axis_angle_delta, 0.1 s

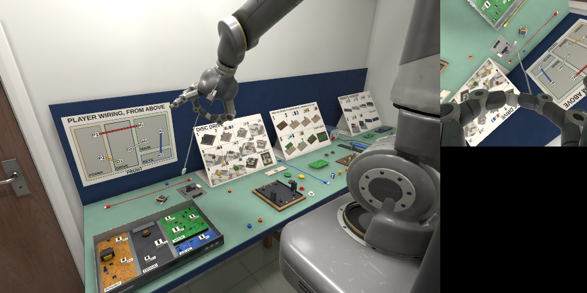R 562 104 1207, 56 9 -82, 57 68 46, 15, tips 0 -23 159, 30 110 168, 0 16 160, -30 109 168. Base. Camera -79 402 1380, 82 -44 -37, -49 -87 -5

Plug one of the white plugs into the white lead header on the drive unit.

position: -1.4 5.8 -0.7; rotation: -0.12 0.47 0.87 9.7; gripper: 0.1; thumb: 0.0 0.6 -0.3; index: 0.0 -0.6 0.4; middle: 0.0 -0.9 -0.4; ring: 0.0 -0.6 0.3
